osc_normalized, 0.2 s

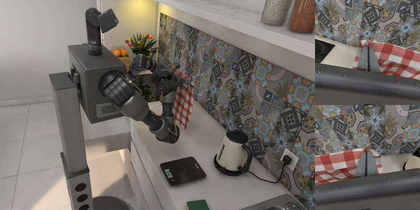R 536 -111 788, 95 0 -32, 0 -100 0, 2. L 536 103 789, 95 0 -31, 0 -100 0, 2. Base. Camera -237 -1069 1323, 45 74 -50, 87 -49 6

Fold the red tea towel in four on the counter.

[0.000, 0.000, 0.000, 0.000, 0.000, 0.000, 1.00, 0.000, 0.000, 0.000, 0.000, 0.000, 0.000, 1.00, 0.000, 0.000, 0.000]
